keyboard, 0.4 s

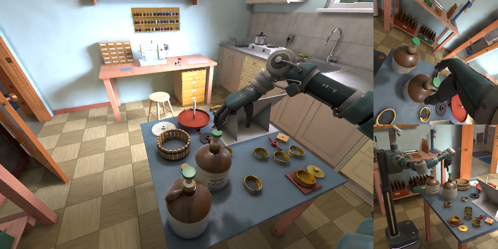R 159 323 427, -2 100 1, -100 -1 -7, 88, tips 15 -5 124, 24 98 125, 7 98 125, -10 40 65, -21 40 58. Base. Camera 679, 0 60 80, 100 0 0

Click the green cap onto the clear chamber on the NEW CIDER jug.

> s1 ring 0 1 1 little 0 0 1
